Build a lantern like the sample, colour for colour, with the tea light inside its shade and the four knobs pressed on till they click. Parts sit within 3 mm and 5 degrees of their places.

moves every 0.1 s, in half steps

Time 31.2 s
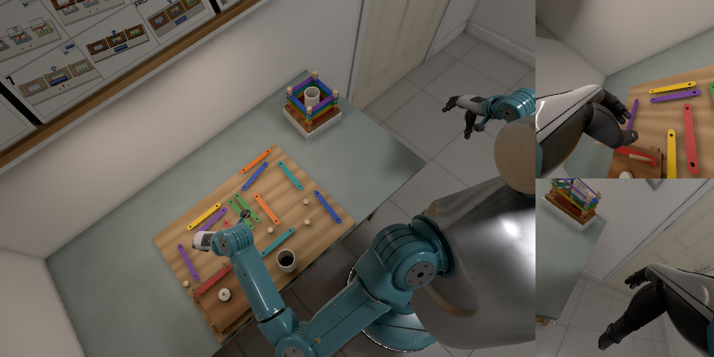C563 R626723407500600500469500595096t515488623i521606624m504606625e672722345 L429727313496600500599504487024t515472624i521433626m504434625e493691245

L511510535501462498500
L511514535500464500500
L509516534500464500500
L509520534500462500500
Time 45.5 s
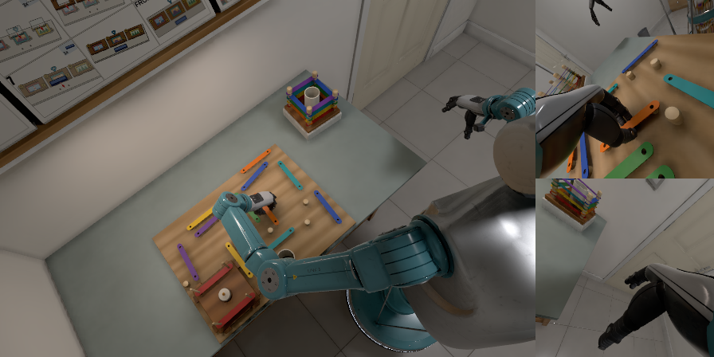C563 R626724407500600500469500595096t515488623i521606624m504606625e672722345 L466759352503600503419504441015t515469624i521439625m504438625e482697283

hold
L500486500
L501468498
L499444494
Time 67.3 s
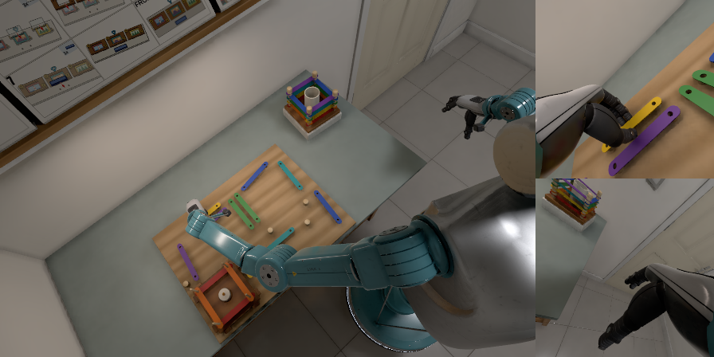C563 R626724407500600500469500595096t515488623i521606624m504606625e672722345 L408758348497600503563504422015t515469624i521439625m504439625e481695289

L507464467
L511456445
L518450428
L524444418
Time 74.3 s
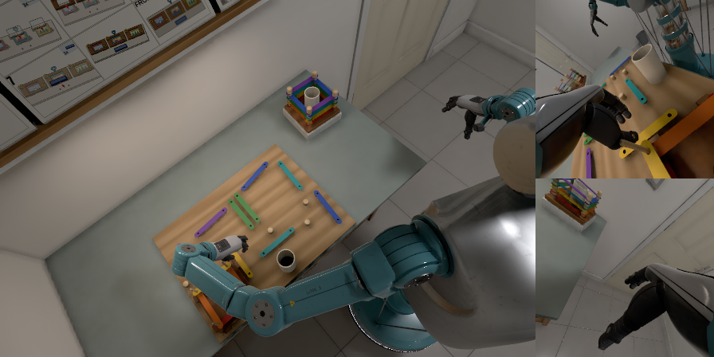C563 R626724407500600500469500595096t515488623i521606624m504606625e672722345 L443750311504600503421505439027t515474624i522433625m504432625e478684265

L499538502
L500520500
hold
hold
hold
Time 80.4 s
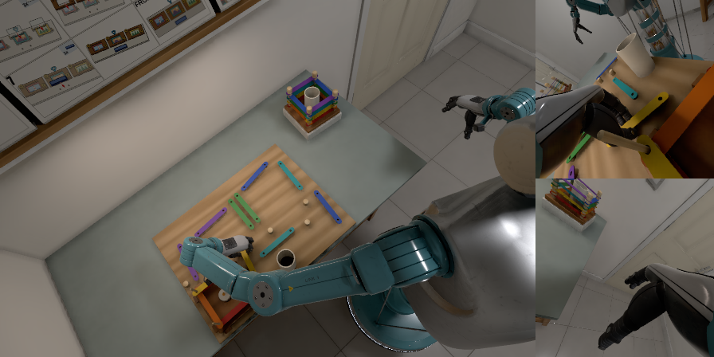C563 R626724407500600500469500595096t515488623i521606624m504606625e672722345 L445759315503600502412504453015t515468624i521438625m504438625e478689275

hold
Li500503499
L500498500
L500486500
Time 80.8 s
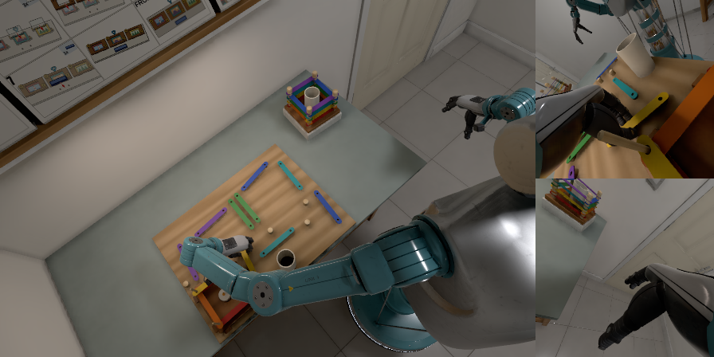C563 R626724407500600500469500595096t515488623i521606624m504606625e672722345 L445759315503600502412504453015t515468625i521439626m504438626e478688275

L499468497500498500500
L498444492500492500500
L497424486500486500500
L498416477501478498500
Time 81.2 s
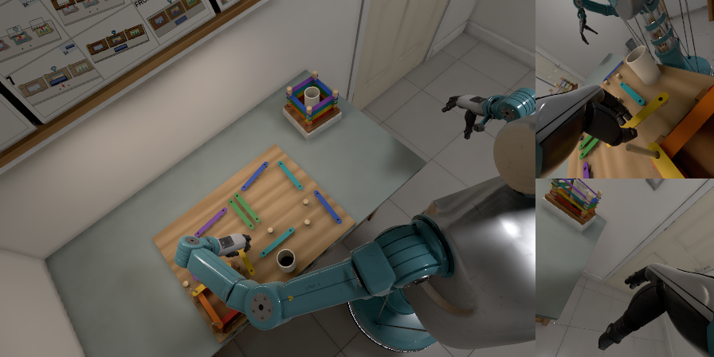C563 R626724407500600500469500595096t515488623i521606624m504606625e672722345 L445748313503600502415503448015t515468625i521439626m504438626e477683266

L497418472501470498500
L496430466499464497500
L495444463498462499500
L495456463500462500500
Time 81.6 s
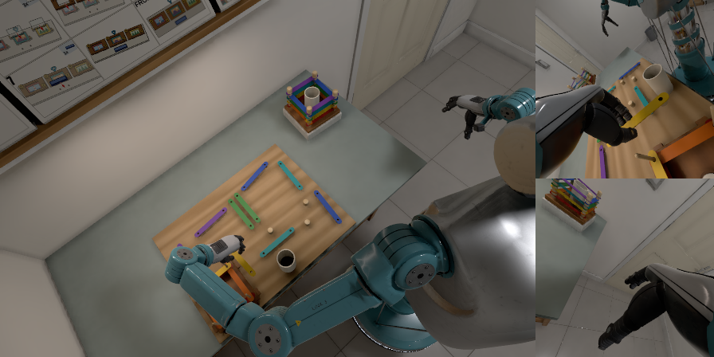C563 R626724407500600500469500595096t515488623i521606624m504606625e672722345 L444732306503600502430503429015t515468625i521439626m504438626e481679252

L495462463500462500500
L494468461501462498500
L493472462501462498500e533506460
L495476463500462500500
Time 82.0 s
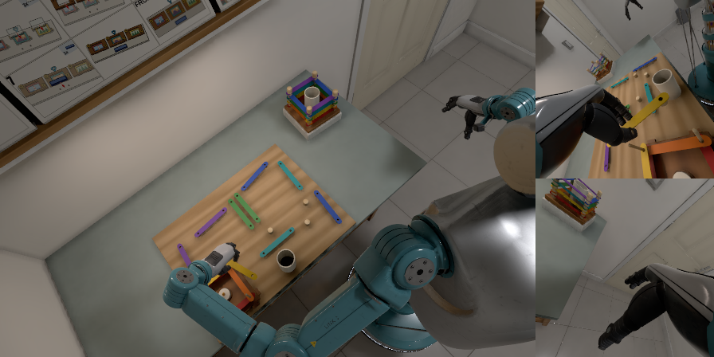C563 R626724407500600500469500595096t515488623i521606624m504606625e672722345 L443725298502600504453504412015t515468625i521439626m504438626e488681242

L497478465500462500500
L495482463500462500500
L495486463498462499500
L495488463500462500500
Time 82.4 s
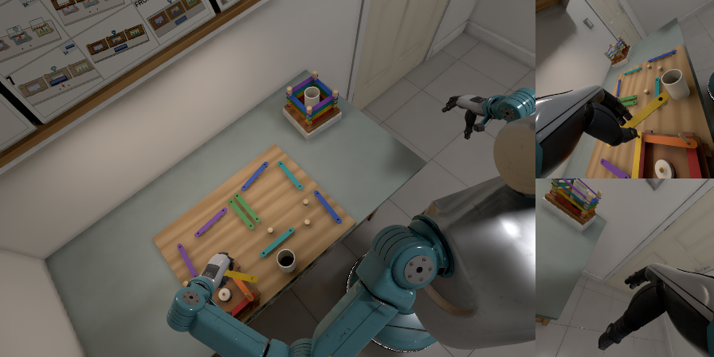C563 R626724407500600500469500595096t515488623i521606624m504606625e672722345 L442720291501600504481504402015t515468625i521439626m504438626e496683235

L495490463500464500500
L497492465500464500500
L497494465500462500500
L495496463500462500500
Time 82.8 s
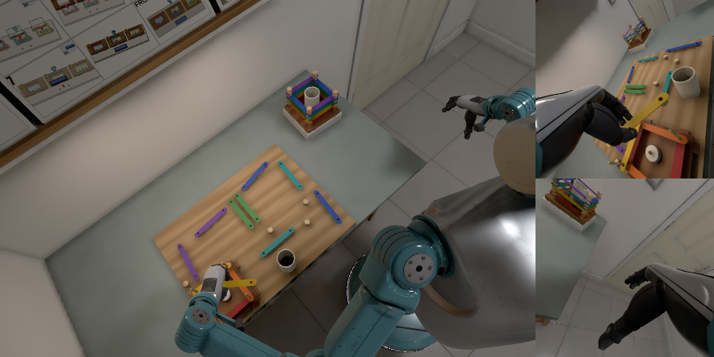C563 R626724407500600500469500595096t515488623i521606624m504606625e672722345 L441719283500600504509504400015t515468625i521439626m504438626e504685230

L495498463500464500500e535502480
L495500463500462500500e535502480
L495504463500462500500e534506484
L496508466500462500500e534510488
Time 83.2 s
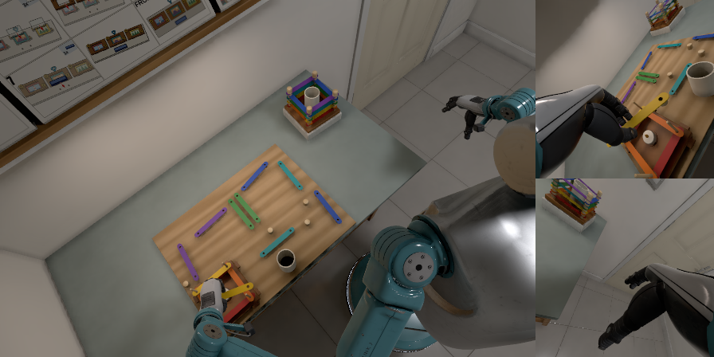C563 R626724407500600500469500595096t515488623i521606624m504606625e672722345 L440719275499600504537504407015t515468625i521439626m504438626e512686226

L496512466500464500500e535510489
L496518469500466500500e532510492
L497522472500472500500
L499526480500480500500
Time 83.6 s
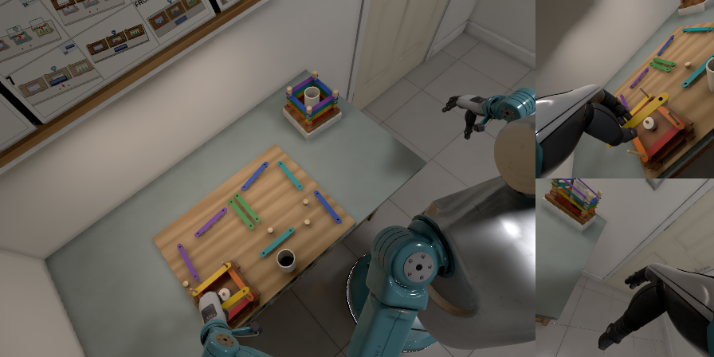C563 R626724407500600500469500595096t515488623i521606624m504606625e672722345 L439722268498600503559504419015t515468625i521439626m504438626e518688225

L498528489499488502500
L498518496
L501506498500498500500
hold
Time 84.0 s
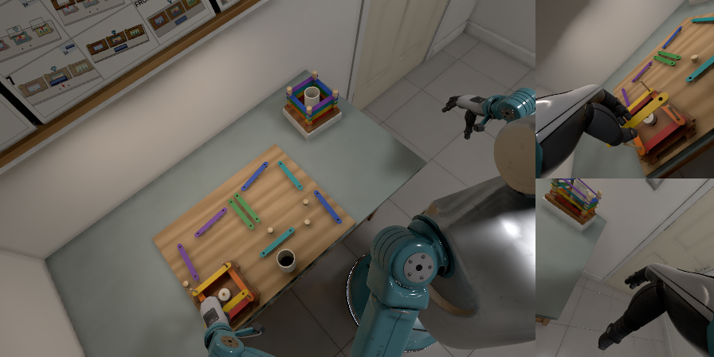C563 R626724407500600500469500595096t515488623i521606624m504606625e672722345 L439726266498600503563504423015t515468625i521439626m504438626e520690225

L500500500
hold
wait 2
L502510501
L502522501
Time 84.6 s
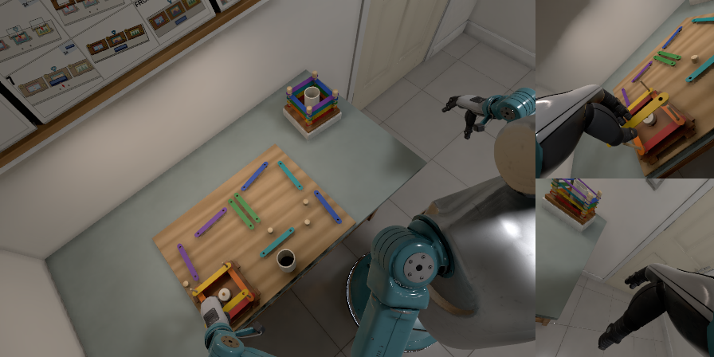C563 R626724407500600500469500595096t515488623i521606624m504606625e672722345 L439726266498600503563504423015t515468625i521439626m504438626e520691225

L502522501
L500516500
L501516498
L501518498
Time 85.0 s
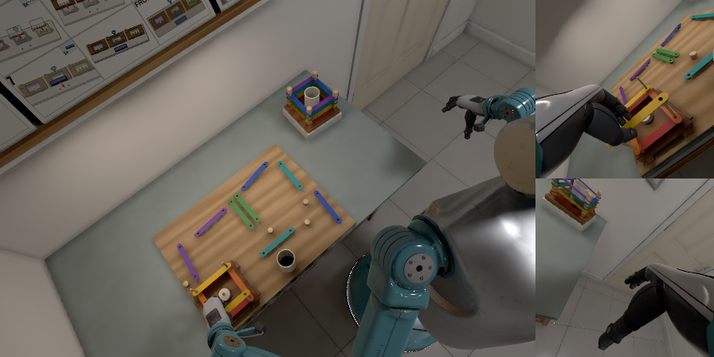C563 R626724407500600500469500595096t515488623i521606624m504606625e672722345 L439731266498600503563504423015t515468625i521439626m504438626e521692226

hold
hold
L499500502
hold
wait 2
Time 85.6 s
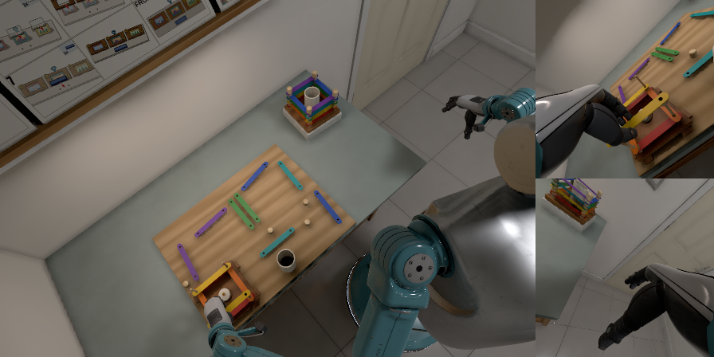C563 R626724407500600500469500595096t515488623i521606624m504606625e672722345 L439733267498600503563504423015t515468625i521439626m504438626e521693226

L501512498
L499526497500502500500
L499540497
L500550500
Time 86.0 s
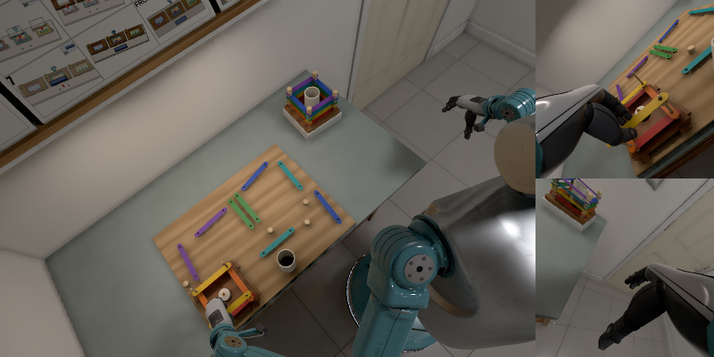C563 R626724407500600500469500595096t515488623i521606624m504606625e672722345 L439738266498600503562504422015t515468625i521439626m504438626e522695227

L500550500
L500546500
L500534500
L500520500i500502499m500502499
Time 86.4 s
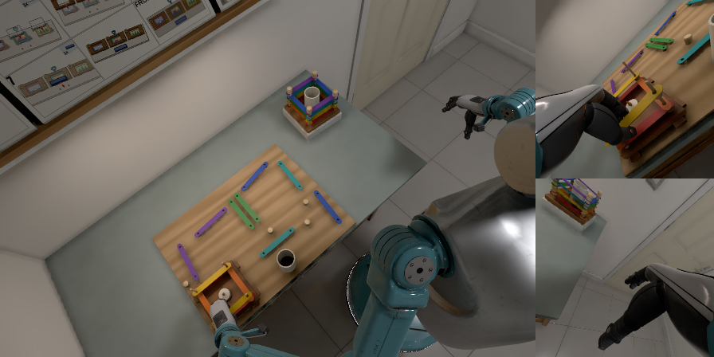C563 R626724407500600500469500595096t515488623i521606624m504606625e672722345 L439747266498600503563504422010t515465624i521441625m504439625e522698230

Li500501500
L500502500t500501501i500500501m500501501
L500500500t500499500i500499500m500500501
Lt500501500i500499500
L500500500t500502500
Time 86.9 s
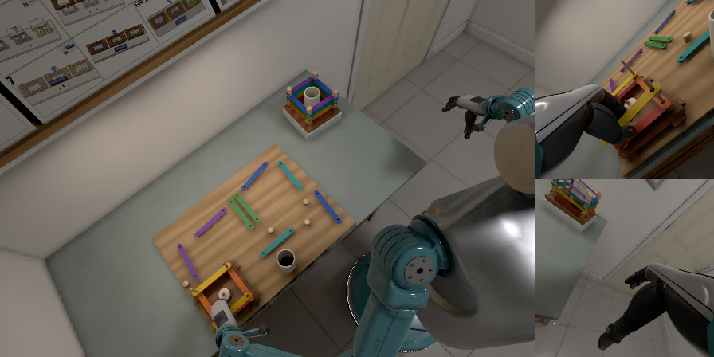C563 R626724407500600500469500595096t515488623i521606624m504606625e672722345 L439748266498600503563504422009t515465624i521441625m504440626e522698230

Lt500508501i500493501m500494500
Lt500509500i500491500m500491499
Lm500492500
Lt500504500m500496500
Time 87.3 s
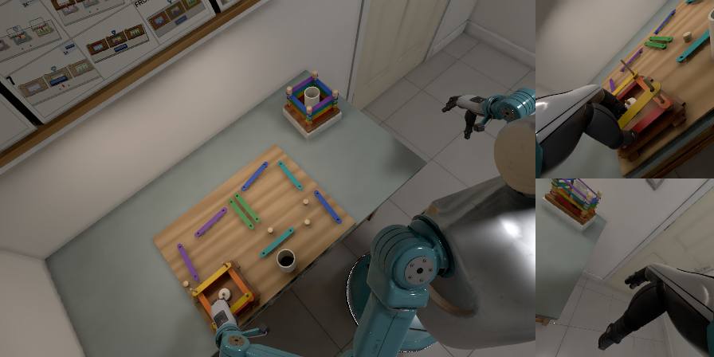C563 R626724407500600500469500595096t515488623i521606624m504606625e672722345 L439748266498600503563504422026t515473624i521433625m504432625e522698230

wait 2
L500498500
hold
L500498500
L500498500
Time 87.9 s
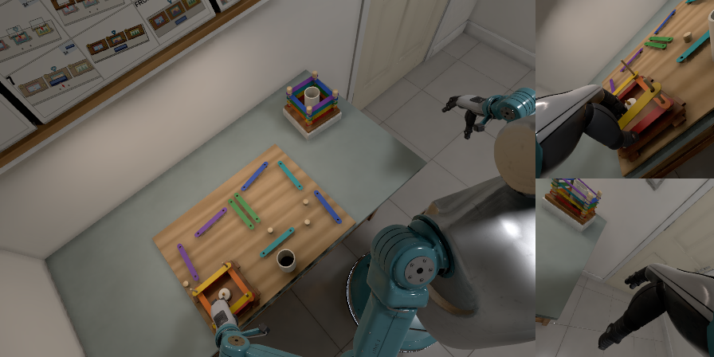C563 R626724407500600500469500595096t515488623i521606624m504606625e672722345 L439748266498600503563504422028t515475625i521432625m504432625e522698230

L507490504503500495500
L516480513508500491500
L521476519510500488500
L522478517511500486500
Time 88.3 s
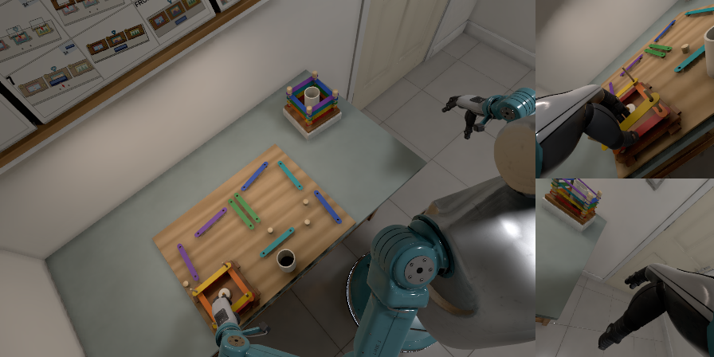C563 R626724407500600500469500595096t515488623i521606624m504606625e672722345 L442745269503600508563504422028t515475625i521432625m504432625e523697229

L516486513509500489500
hold
hold
L500500500
hold
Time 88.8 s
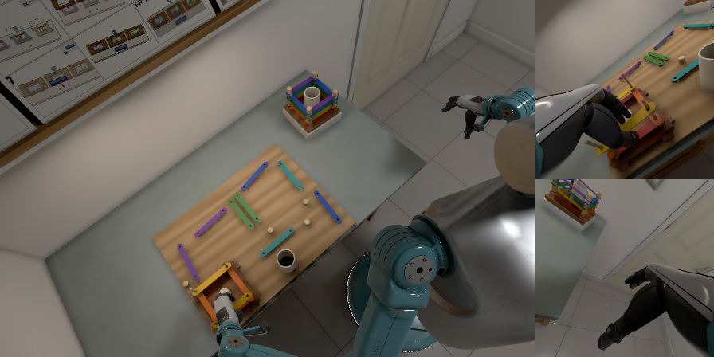C563 R626724407500600500469500595096t515488623i521606624m504606625e672722345 L444743270508599512563504422028t515475625i521432625m504432625e523697229

hold
Lt500497500m500501500
Lt500493500i500505500m500505500
Li500509500
Lt500495500i500504500m500505500
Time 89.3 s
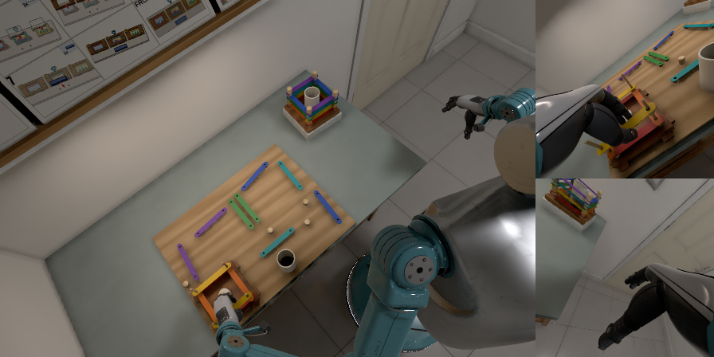C563 R626724407500600500469500595096t515488623i521606624m504606625e672722345 L444743270508599512563504422017t515469625i521438625m504436625e523697229

Lt500496500i500504500m500505500
Lt500498499i500501500m501500500
Lt500497498i500503499m500500499
Lt500495499i500504499m500502499
Lt500495499
hold
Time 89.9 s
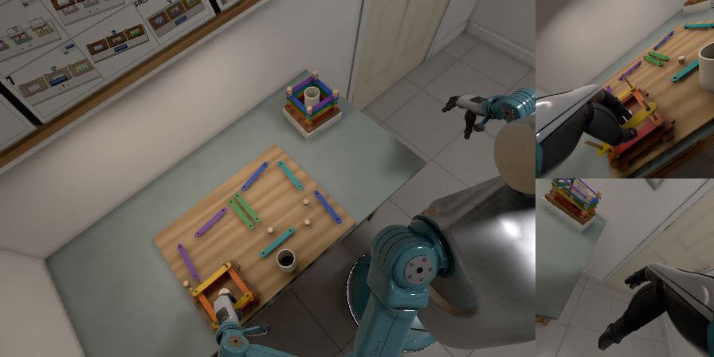C563 R626724407500600500469500595096t515488623i521606624m504606625e672722345 L444743270508599512563504422015t515468624i522438625m504438625e523697229

hold
L502502501495500504500
L502504501491500511500
L503506502490500512500
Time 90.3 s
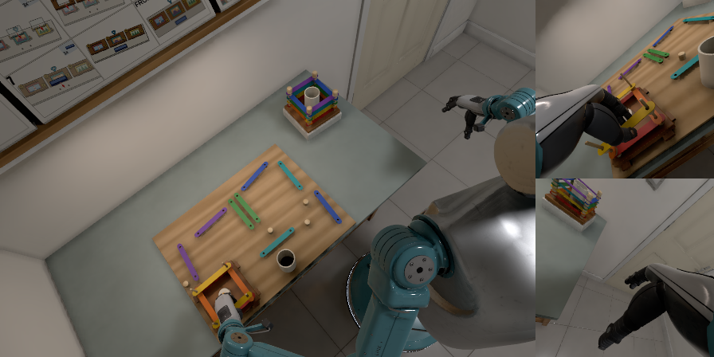C563 R626724407500600500469500595096t515488623i521606624m504606625e672722345 L444743270503600508563504422014t515468624i522439625m504438625e524697229

L503508502491500511500
L501510503493502507500
L499512502496500507500
L500514500498500503500
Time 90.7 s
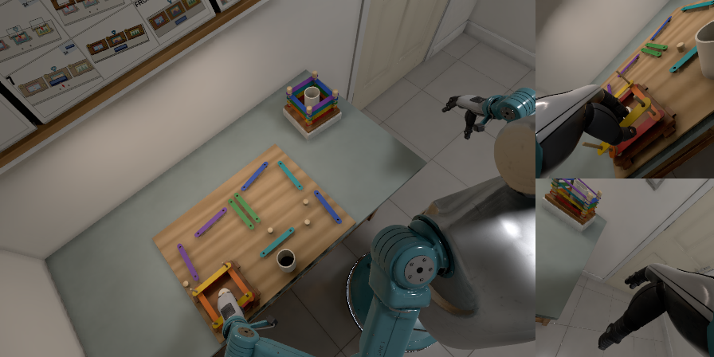C563 R626724407500600500469500595096t515488623i521606624m504606625e672722345 L444746271498600503563504422009t515465624i521441625m504439625e526698229

L500516500
L500514500
L500508500t500503501i500498501
Lt500502500i500499500
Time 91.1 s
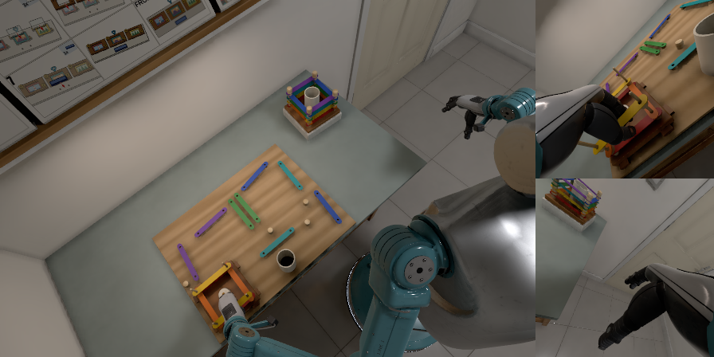C563 R626724407500600500469500595096t515488623i521606624m504606625e672722345 L444748271498600503562503422010t515465624i521441625m504439625e527699229

Lt500499500i500501500
Lt500498500
Lt500502500i500497500m500497500
Lt500509501i500491501m500493501
Lt500512501i500489501m500491501
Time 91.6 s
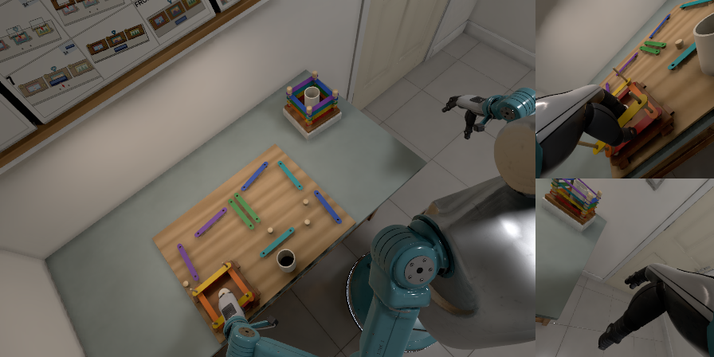C563 R626724407500600500469500595096t515488623i521606624m504606625e672722345 L444748271498600503562503422019t515469624i521436626m504435625e527699229

Li500492500m500493500
hold
hold
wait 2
L500498500
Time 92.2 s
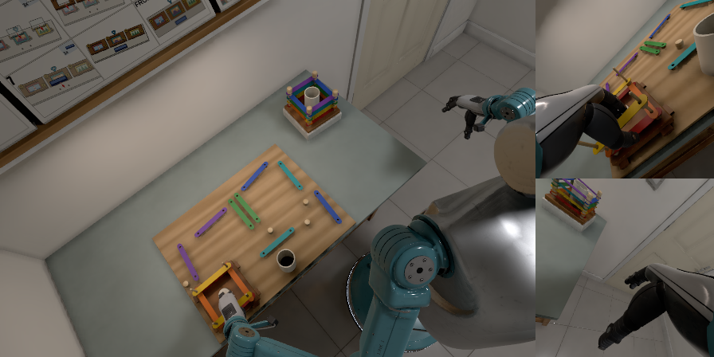C563 R626724407500600500469500595096t515488623i521606624m504606625e672722345 L444748271498600503562503422032t515476625i521430625m504429625e527699229

L500496500
L500496500
L503494502
L511486509
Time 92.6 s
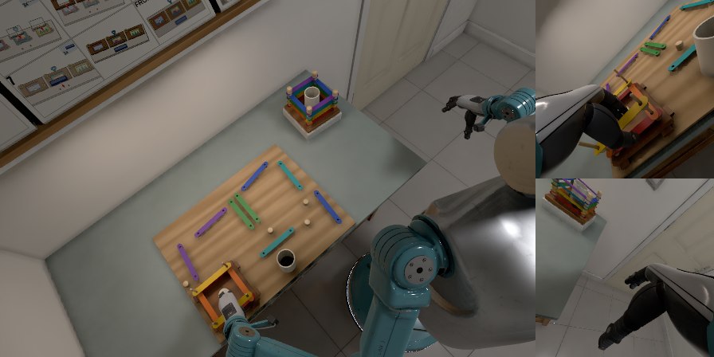C563 R626724407500600500469500595096t515488623i521606624m504606625e672722345 L445747271498600503562503422032t515476625i521430625m504429625e527699229

L521482516500498500500
L530484524
L536488528
L533494526
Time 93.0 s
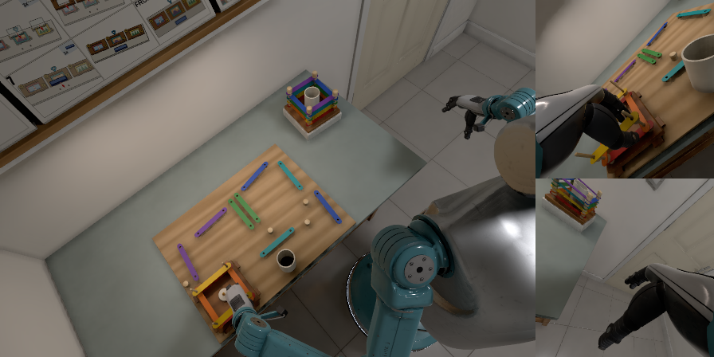C563 R626724407500600500469500595096t515488623i521606624m504606625e672722345 L451743276498600502563503422032t515476625i521430625m504429625e531699228

L526498519
L512498510
hold
hold
Lt500497499i500501500m500501500
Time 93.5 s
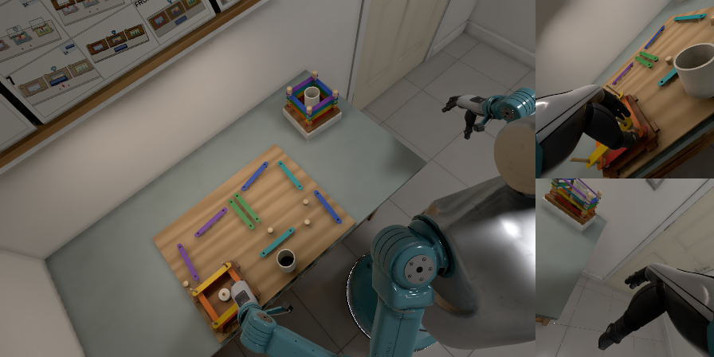C563 R626724407500600500469500595096t515488623i521606624m504606625e672722345 L454743278498600503563503422031t515476625i521430625m504429625e533699228

Lt500493499i500506500m500506500
Lt500494500i500511500m500511500
Li500507500m500507500
Lt500497500i500505500m500505500
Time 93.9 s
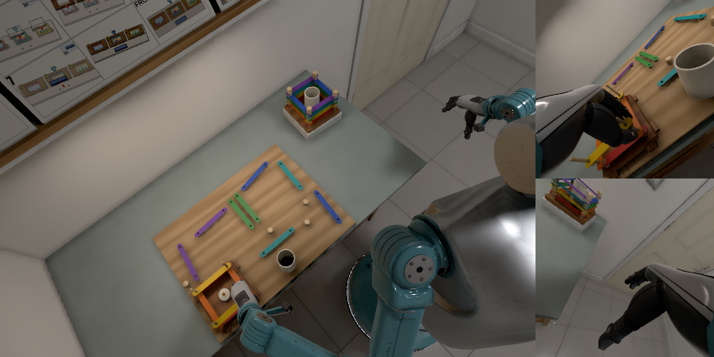C563 R626724407500600500469500595096t515488623i521606624m504606625e672722345 L454743278498600503563503422016t516470624i521439625m504438625e533699228

Lt500496500m500503500
Lt500499500m500501500
Lt500497499i499502499
Lt500498499
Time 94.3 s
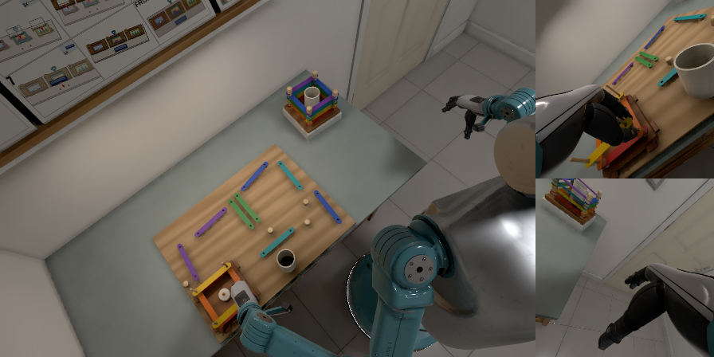C563 R626724407500600500469500595096t515488623i521606624m504606625e672722345 L454743278498600503563503422013t516467624i521440625m504440625e533699228

Lt500496499i500504499m500502499
hold
L500500500
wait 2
L500502500502500501500
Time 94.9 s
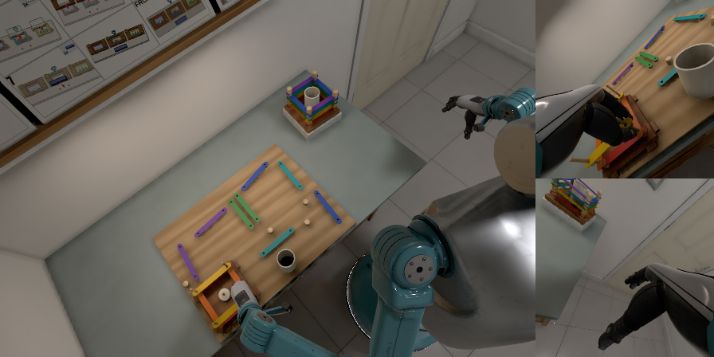C563 R626724407500600500469500595096t515488623i521606624m504606625e672722345 L454743278498600503563504422011t516467624i522441625m504441625e533699228

L500506500
L500510500
L500514500
L500516500
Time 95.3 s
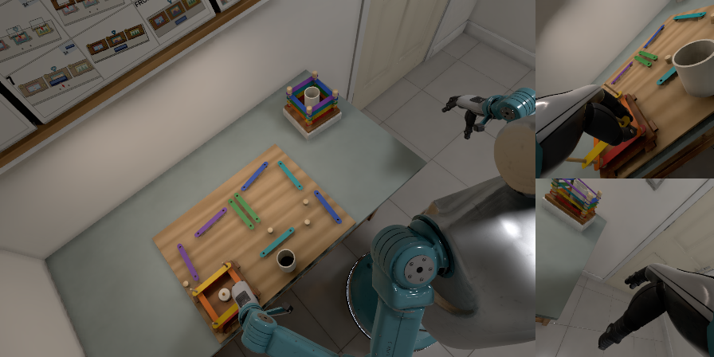C563 R626724407500600500469500595096t515488623i521606624m504606625e672722345 L454746278497600503563504422009t516466624i521443625m504441624e534700229

L500514500
L500512500
L500512500
L500510500t499503501i500498501m500499501
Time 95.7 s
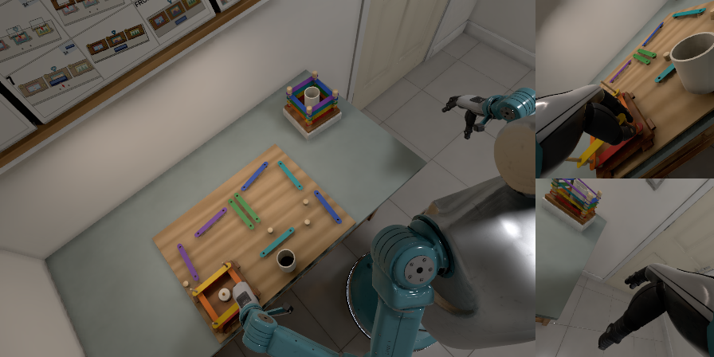C563 R626724407500600500469500595096t515488623i521606624m504606625e672722345 L454748278497600503563504422007t516464623i521443625m504442624e534701229

Lt500499500i499500500m500500501
Lt500498500i500501500m500501500
Lt500503500i500496500m500497500
Lt500509501i500490501m500492500
hold
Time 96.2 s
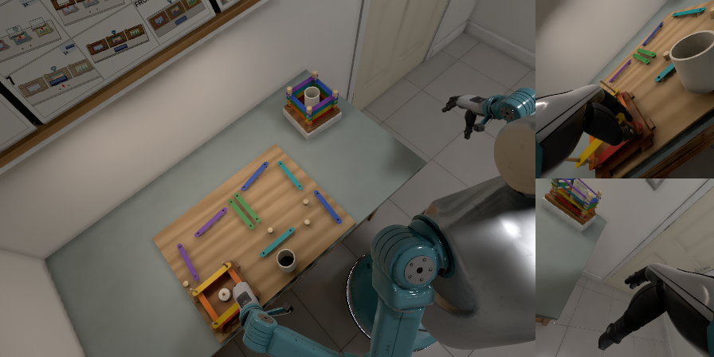C563 R626724407500600500469500595096t515488623i521606624m504606625e672722345 L454749278497600503563504422014t515468624i521439625m504438625e534701230

hold
hold
hold
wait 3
L500498500
